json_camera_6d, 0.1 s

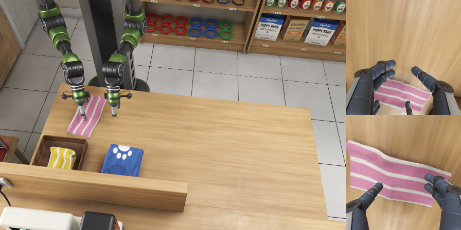R -442 -30 1584, -3 54 84, -17 -83 52, 89, tips 0 -53 146, 12 53 147, -12 53 147. L -283 -23 1560, -7 55 83, 3 84 -55, 33, tips 0 26 146, 12 -25 147, -12 -25 147. Base. Camera 1356, 4 -56 -83
{"right": {"position": [-0.442, -0.030, 1.584], "rotation": [-0.985, 0.131, -0.114, -0.172, -0.835, 0.523], "gripper": 0.089, "thumb": [0.000, -0.053, 0.146], "index": [0.012, 0.053, 0.147], "middle": [-0.012, 0.053, 0.147]}, "left": {"position": [-0.283, -0.023, 1.560], "rotation": [0.997, 0.017, 0.076, 0.027, 0.837, -0.546], "gripper": 0.033, "thumb": [0.000, 0.026, 0.146], "index": [0.012, -0.025, 0.147], "middle": [-0.012, -0.025, 0.147]}, "base": [0.000, 0.000, 0.000]}

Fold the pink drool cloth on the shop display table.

{"right": {"position": [-0.449, -0.030, 1.584], "rotation": [-0.995, 0.080, -0.056, -0.098, -0.841, 0.532], "gripper": 0.081, "thumb": [0.000, -0.048, 0.146], "index": [0.012, 0.048, 0.147], "middle": [-0.012, 0.048, 0.147]}, "left": {"position": [-0.306, -0.021, 1.563], "rotation": [0.995, 0.079, 0.058, -0.035, 0.836, -0.547], "gripper": 0.034, "thumb": [0.000, 0.025, 0.146], "index": [0.012, -0.024, 0.147], "middle": [-0.012, -0.025, 0.147]}, "base": [0.000, 0.000, 0.000]}
